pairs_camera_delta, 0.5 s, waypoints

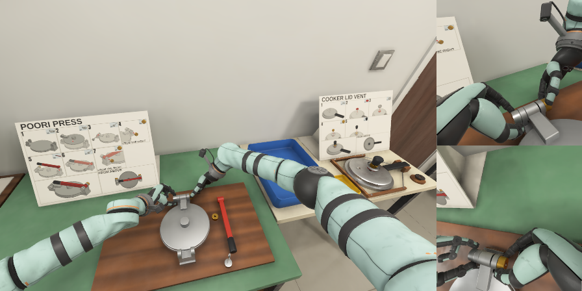R -93 180 674, -62 73 -29, -13 26 96, 10, tips 14 23 104, 14 55 105, 5 36 58. L -159 188 659, 54 49 69, 19 72 -67, 12, tips 14 -22 104, 13 -56 106, 5 -37 57. Base. Head -13 33. Camera 609, 2 -78 -63

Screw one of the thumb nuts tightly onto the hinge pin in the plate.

R: position x=+3 y=+1 z=-2 rotation rx=+38.0 ry=-3.8 rz=+6.4 grip=-1 thumb thumb_x=+0 thumb_y=+2 thumb_z=+0 index index_x=+0 index_y=-1 index_z=+0 middle middle_x=+0 middle_y=+0 middle_z=-1 | L: position x=-1 y=-1 z=+3 rotation rx=-38.3 ry=+4.0 rz=-6.1 grip=-1 thumb thumb_x=+0 thumb_y=+1 thumb_z=+0 index index_x=+0 index_y=+0 index_z=+0 middle middle_x=+0 middle_y=+0 middle_z=+0 | base forward=+0 left=+0 turn_left=+0.0
